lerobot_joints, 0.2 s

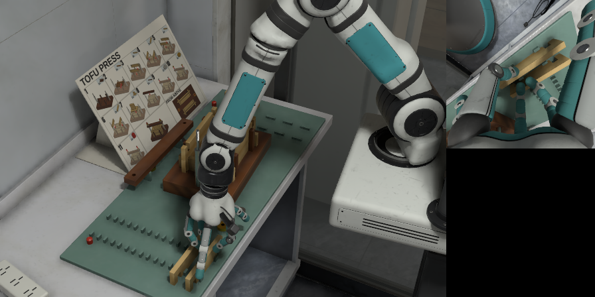R joints -28 31 128 14 17 22, 425 213 837, 4 10 -99, 99 -12 3, 20, tips 0 -18 147, 112 -37 129, 10 14 147, -10 15 146, -112 -37 129. Torso joints 701. Base. Camera 10 1234 1960, 28 -74 -61, -94 -35 0
{"j1.pos": -27.8, "j2.pos": 31.1, "j3.pos": 127.5, "j4.pos": 13.7, "j5.pos": 16.8, "j6.pos": 21.8, "grip.pos": 13, "thumb_x.pos": 0.0, "thumb_y.pos": -18.1, "thumb_z.pos": 146.6, "index_x.pos": 112.3, "index_y.pos": -36.7, "index_z.pos": 129.2, "middle_x.pos": 10.4, "middle_y.pos": 14.3, "middle_z.pos": 146.5, "ring_x.pos": -10.4, "ring_y.pos": 14.6, "ring_z.pos": 146.1, "little_x.pos": -112.4, "little_y.pos": -36.5, "little_z.pos": 129.0, "t1.pos": 701.4, "forward.pos": 0.0, "left.pos": 0.0, "turn_left.pos": 0.0}

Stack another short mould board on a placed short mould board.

{"j1.pos": -27.7, "j2.pos": 33.6, "j3.pos": 126.8, "j4.pos": 15.2, "j5.pos": 15.1, "j6.pos": 20.1, "grip.pos": 13, "thumb_x.pos": 0.0, "thumb_y.pos": -17.5, "thumb_z.pos": 146.4, "index_x.pos": 112.0, "index_y.pos": -36.7, "index_z.pos": 129.6, "middle_x.pos": 10.5, "middle_y.pos": 14.3, "middle_z.pos": 146.6, "ring_x.pos": -9.9, "ring_y.pos": 14.0, "ring_z.pos": 145.8, "little_x.pos": -111.8, "little_y.pos": -36.8, "little_z.pos": 129.6, "t1.pos": 701.4, "forward.pos": -0.1, "left.pos": -0.2, "turn_left.pos": 0.0}
